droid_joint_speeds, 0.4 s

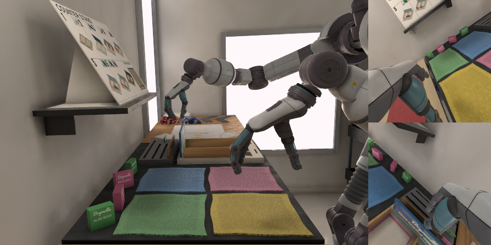R joints 77 38 -57 87 53 -73 27, 831 -182 209, -9 -1 -100, 97 24 -9, 18, tips 21 39 153, 30 77 155, 6 77 154. L joints 11 46 24 116 50 -83 3, 553 549 196, -1 1 -100, -100 0 1, 119, tips 21 14 152, 30 -130 154, 6 -130 154. Torso joints 527. Base. Camera 702 1246 434, 7 -98 -18, -100 -6 -4

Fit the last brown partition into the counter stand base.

[0.03, -0.24, -0.05, -0.35, -0.28, -0.09, 0.41, 0.85, 0.000, 0.000, 0.000, 0.000, 0.000, 0.000, 0.000, 0.000, 0.000, 0.00, 0.00, 0.00, 0.00, 0.00, 0.00, 0.00, 0.00, 0.000, 0.000, 0.000, 0.000, 0.000, 0.000, 0.000, 0.000, 0.000, 0.000, 0.000, 0.000, 0.000]
